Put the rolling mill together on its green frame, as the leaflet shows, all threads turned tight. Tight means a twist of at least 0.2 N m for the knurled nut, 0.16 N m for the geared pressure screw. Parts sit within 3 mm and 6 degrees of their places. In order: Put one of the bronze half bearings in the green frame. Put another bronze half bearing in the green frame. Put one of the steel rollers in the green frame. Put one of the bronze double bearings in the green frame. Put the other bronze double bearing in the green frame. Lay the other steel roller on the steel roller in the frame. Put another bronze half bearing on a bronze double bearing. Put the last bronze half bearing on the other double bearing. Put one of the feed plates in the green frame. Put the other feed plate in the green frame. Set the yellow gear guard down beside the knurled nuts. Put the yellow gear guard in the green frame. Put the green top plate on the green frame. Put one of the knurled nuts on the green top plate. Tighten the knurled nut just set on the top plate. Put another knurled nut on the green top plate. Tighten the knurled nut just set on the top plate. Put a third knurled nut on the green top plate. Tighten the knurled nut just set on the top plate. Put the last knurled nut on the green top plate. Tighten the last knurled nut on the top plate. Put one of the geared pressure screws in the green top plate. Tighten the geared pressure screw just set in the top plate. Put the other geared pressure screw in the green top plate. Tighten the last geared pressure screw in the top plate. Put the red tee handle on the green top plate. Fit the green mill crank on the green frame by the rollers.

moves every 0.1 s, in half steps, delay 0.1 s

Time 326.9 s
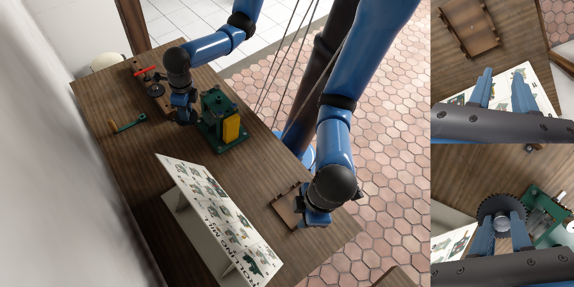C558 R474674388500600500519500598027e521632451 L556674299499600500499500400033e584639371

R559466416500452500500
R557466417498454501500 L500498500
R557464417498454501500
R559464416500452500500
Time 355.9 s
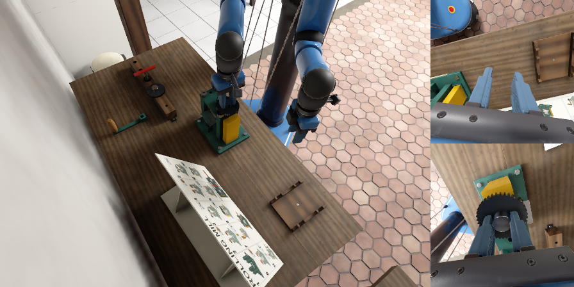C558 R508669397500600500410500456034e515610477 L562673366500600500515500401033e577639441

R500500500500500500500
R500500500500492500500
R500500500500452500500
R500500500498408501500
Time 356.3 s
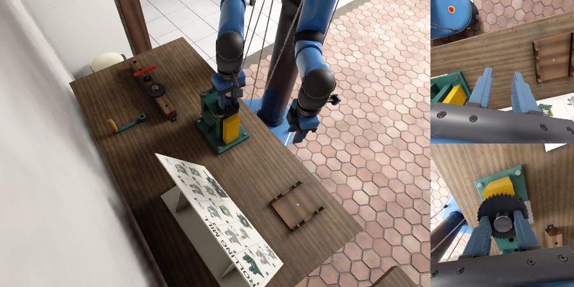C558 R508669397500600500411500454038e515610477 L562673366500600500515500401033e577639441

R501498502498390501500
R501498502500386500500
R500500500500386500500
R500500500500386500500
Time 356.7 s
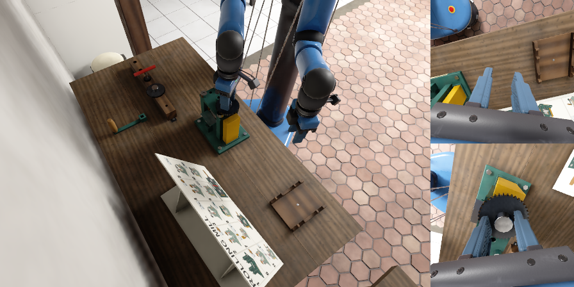C558 R508669397500600499468499405038e515611478 L562673366500600500515500401033e577639441

R500500500501386502500
R500500500501386502500
R501500502500384500500
R501500502500386500500
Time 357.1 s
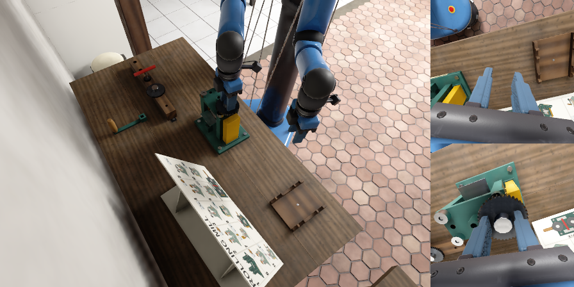C558 R508669397500600500552500415038e515610477 L562674366500600500515500401033e577639441

R500500500500386500500
R500498500500386500500
R500498500500386500500
R500500500500386500500
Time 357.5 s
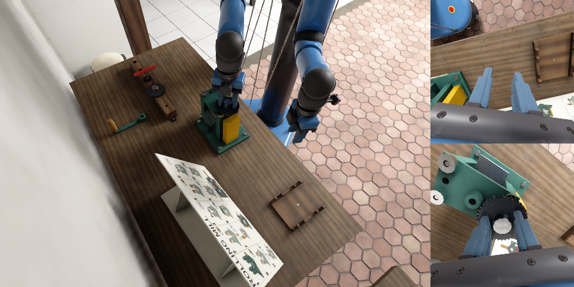C558 R508669397500600500599500485038e515610477 L562673366500600500515500401033e577639441

R500500500500384500500
R500498500499386502500
R500498500498386501500
R501500502500386500500
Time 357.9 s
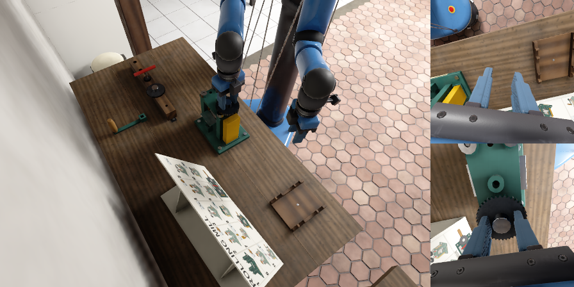C558 R508669397500600500575500566038e515610477 L562674366500600500515500401033e577639441

R501500502501386502500
R500500500501386502500
R500500500500386500500
R500498500500386500500
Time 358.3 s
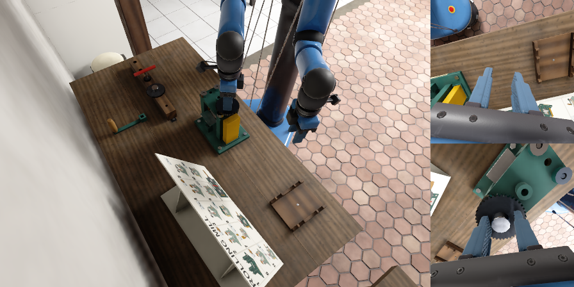C558 R508669397500600500498500600038e515610477 L562673366500600500515500401033e577639441

R500498500498386501500
R500498500498394501462
R501500502500434500500
R501500502500476500500
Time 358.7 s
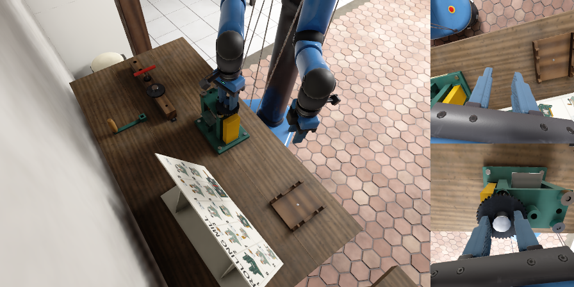C558 R508669397500600499423500564038e515611477 L562673366500600500515500401033e577639441

hold
hold
hold
R500500500502508499500
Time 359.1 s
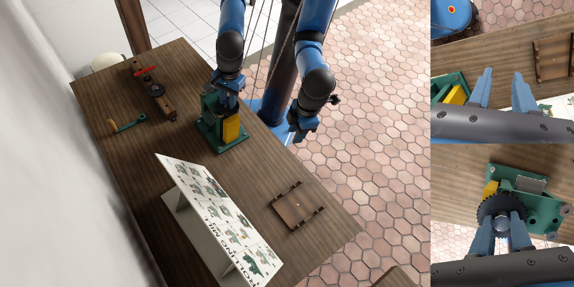C558 R508669397500600499417500556027e515611478 L562673366500600500515500401033e577639441

R500500500502546499500
R498500501500588500500
R498500501500606500500
R499500502500610500500
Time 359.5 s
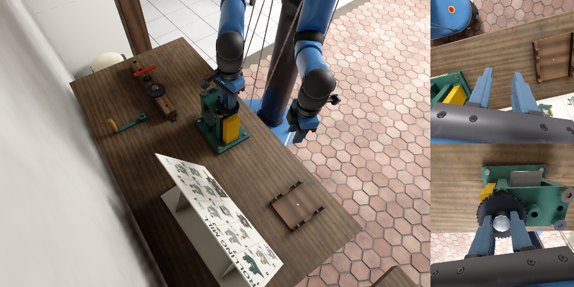C558 R509669397500600500441500580027e515610477 L562673366500600500515500401033e577639441

R499500502500610500500
R499500502500608500500
R497500503500608500500
R497500505500610500500
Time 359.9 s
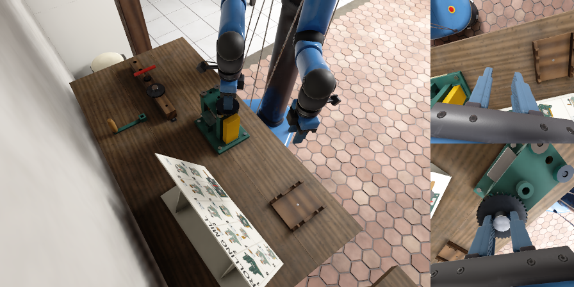C558 R509669397500600499519501598027e515610477 L562674366500600500515500401033e577639441

R497500505499610498500
R498500507499610498500
R498500507502610499500
R500500506502608499500
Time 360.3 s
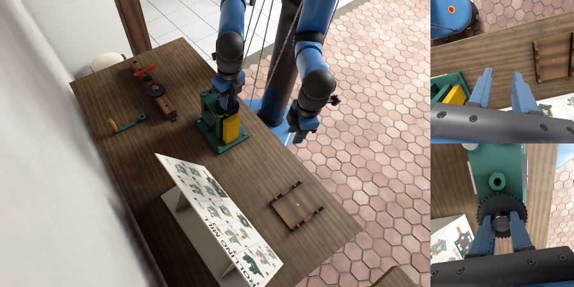C558 R508669396500600499586501551027e515611477 L562674366500600500515500401033e577639441

R500500508502608499500
R500500508501608498500
R502500508501610498500
R502500508501610498500
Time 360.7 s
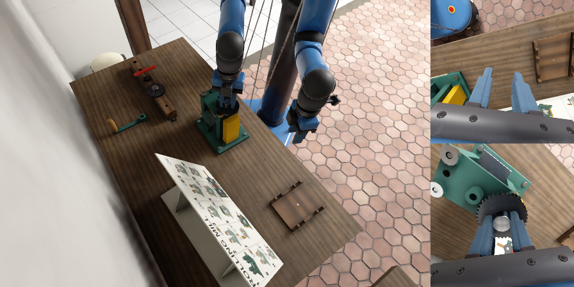C558 R508669396499600499596500472027e515610477 L562674366500600500515500401033e577639441

R502500508501608498500
R504500507501608498500
R504500507501608498500
R504500507499608496500
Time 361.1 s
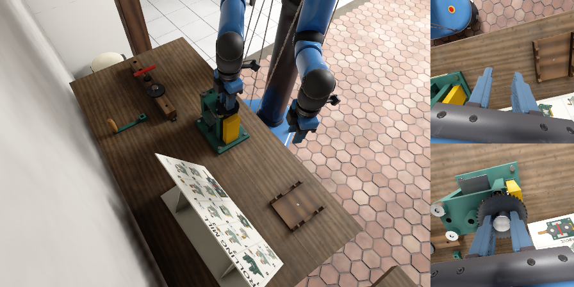C558 R508669397499600499544500410027e515610477 L562674366500600500515500401033e577639441

R506500505499598496500
R506500505499586498500
R503500503499574498500
R501500504502560499500
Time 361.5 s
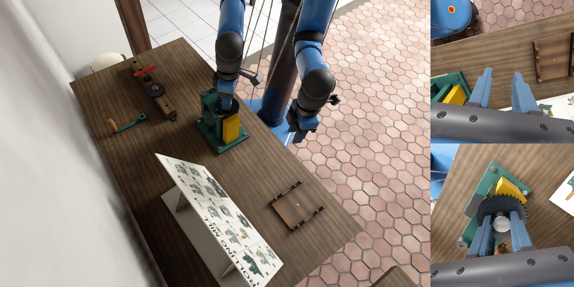C558 R508669397500600499473499404027e515610477 L562674366500600500515500401033e577639441

R501500504502536499500
R503500503
hold
hold
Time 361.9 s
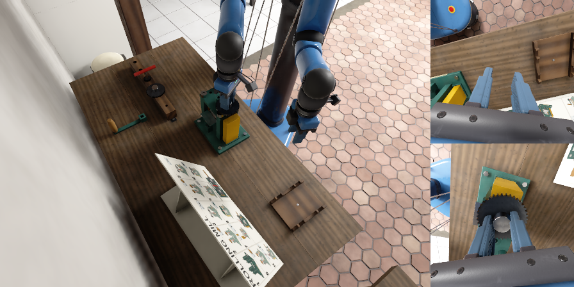C558 R508669397500600500448500415027e515610477 L562674366500600500515500401033e577639441

R503500503500530500500
R503500503500552500500
R503500503499538498500
R501500504499514498500
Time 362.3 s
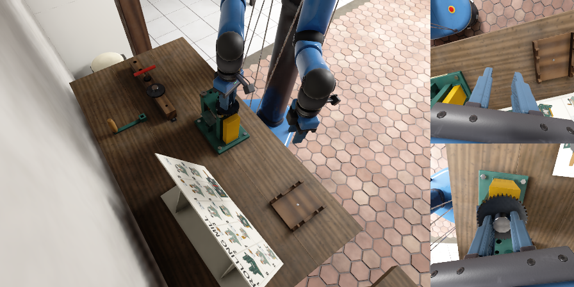C558 R508669397499600499432499426028e515610477 L562674366500600500515500401033e577639441

hold
hold
R501500504500502500510
R501500504502502499509
hold
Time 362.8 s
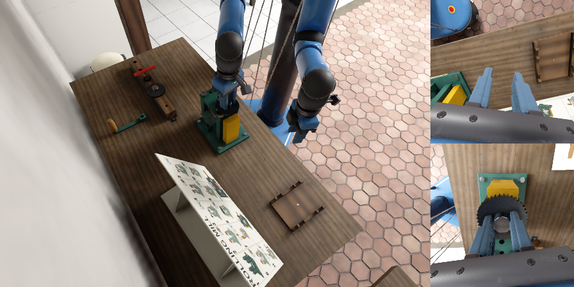C558 R508669397500600499429499430027e515611477 L562674366500600500515500401033e577639441

R501500504500502500500
hold
hold
R500482500
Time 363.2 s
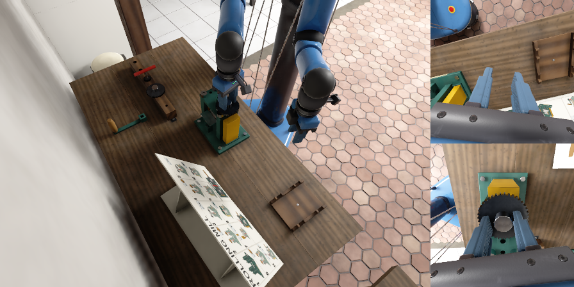C558 R508669397500600499428500431036e515611478 L562673366500600500515500401033e577639441

R500452500
R482448511500488500514
R451474533500466500500
R427502550500448500500
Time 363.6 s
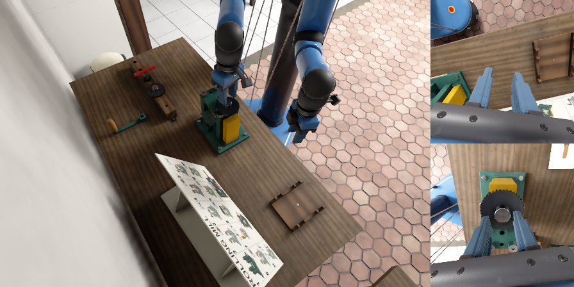C558 R507662398500600499430499428036e514611478 L562674366500600500515500401033e577639441

R415520558500440500500
R411528561501438502500
R411530561502438501500
R413530558502436499500
